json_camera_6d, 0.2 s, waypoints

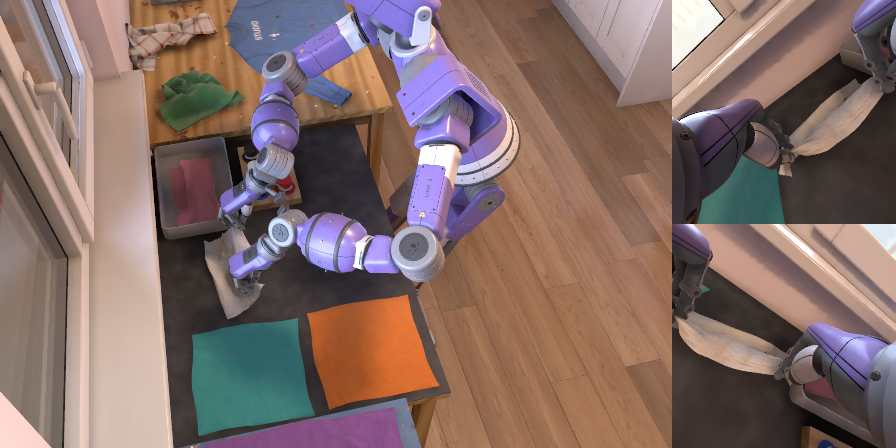R -240 4 1693, 1 63 78, -98 15 -12, 0, tips 11 52 121, 20 43 123, 3 64 124, -13 52 122. L -204 135 1591, 1 62 78, 98 -16 12, 0, tips 16 -36 125, 21 -49 125, 4 -45 124, -12 -47 122. Base. Camera 1392, -1 -63 -78
{"right": {"position": [-0.240, 0.004, 1.693], "rotation": [0.194, 0.764, -0.615, -0.981, 0.154, -0.117], "gripper": 0.000, "thumb": [0.011, 0.052, 0.121], "index": [0.020, 0.043, 0.123], "middle": [0.003, 0.064, 0.124], "ring": [-0.013, 0.052, 0.122]}, "left": {"position": [-0.204, 0.135, 1.591], "rotation": [-0.196, -0.765, 0.614, 0.981, -0.158, 0.116], "gripper": 0.000, "thumb": [0.016, -0.036, 0.125], "index": [0.021, -0.049, 0.125], "middle": [0.004, -0.045, 0.124], "ring": [-0.012, -0.047, 0.122]}, "base": [0.000, 0.000, 0.000]}

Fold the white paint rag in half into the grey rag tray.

{"right": {"position": [-0.246, -0.009, 1.676], "rotation": [0.194, 0.764, -0.615, -0.981, 0.154, -0.118], "gripper": 0.000, "thumb": [0.021, 0.086, 0.098], "index": [0.018, 0.024, 0.112], "middle": [0.004, 0.053, 0.120], "ring": [-0.012, 0.052, 0.122]}, "left": {"position": [-0.210, 0.124, 1.572], "rotation": [-0.197, -0.765, 0.613, 0.980, -0.159, 0.116], "gripper": 0.000, "thumb": [0.022, -0.081, 0.099], "index": [0.018, -0.023, 0.111], "middle": [0.006, -0.034, 0.117], "ring": [-0.012, -0.047, 0.122]}, "base": [0.000, 0.000, 0.000]}
